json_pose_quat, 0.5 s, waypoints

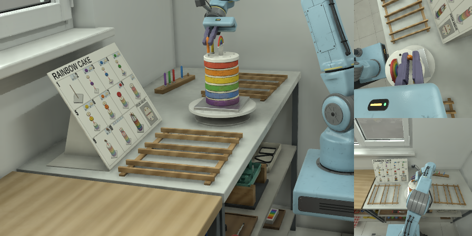R 500 -43 261, 7 76 -65, 99 -11 -1, 8. Base. Camera -19 1576 570, 35 -88 -31, -94 -35 -5
{"arm": {"position": [0.500, -0.043, 0.261], "rotation": [0.283, -0.677, -0.605, -0.307], "gripper": 0.008}, "base": [0.000, 0.000, 0.000]}

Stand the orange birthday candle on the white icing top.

{"arm": {"position": [0.501, -0.043, 0.254], "gripper": 0.015}}
